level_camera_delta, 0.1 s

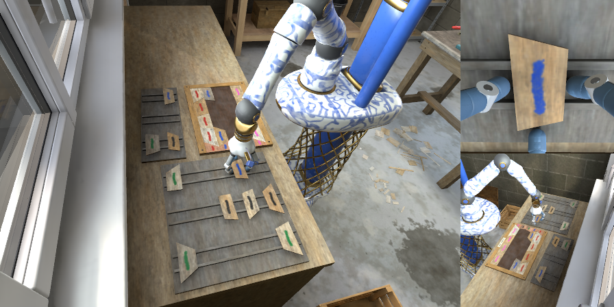R 103 766 609, 1 100 0, -96 1 27, 59, tips 0 -36 147, 32 19 147, -34 20 147. Base. Camera 781, 7 76 65, 100 -10 0

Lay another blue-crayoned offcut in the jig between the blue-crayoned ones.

R500500500500500500495t500504500i497498500m500500500 B500500500
